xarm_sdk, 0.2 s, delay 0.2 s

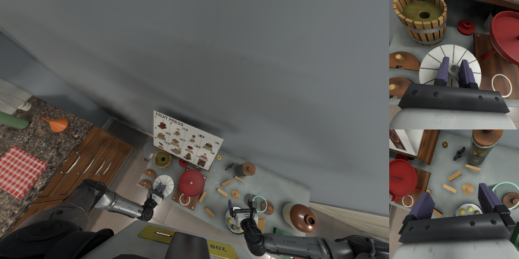R 146 -247 239, 62 15 -77, 23 -97 0, 94. L 135 213 86, 83 -23 -50, -26 -96 0, 23. Base. Head 11 69. Camera 215 11 1022, 36 7 -93, 19 -98 0
right.set_servo_cartesian([146.1, -246.6, 239.3, -180.0, -39.9, 13.1])
right.set_gripper_position(850)
left.set_servo_cartesian([134.7, 212.9, 86.0, -179.9, -59.8, -15.4])
left.set_gripper_position(210)
base.move(0.0, 0.0, 0.0)
head.move(11.2, 68.7)

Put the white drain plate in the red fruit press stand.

right.set_servo_cartesian([145.9, -246.3, 239.2, -180.0, -39.9, 13.1])
left.set_servo_cartesian([140.4, 193.5, 182.8, -179.4, -60.0, -17.0])
left.set_gripper_position(3)
base.move(0.0, -0.2, 0.0)
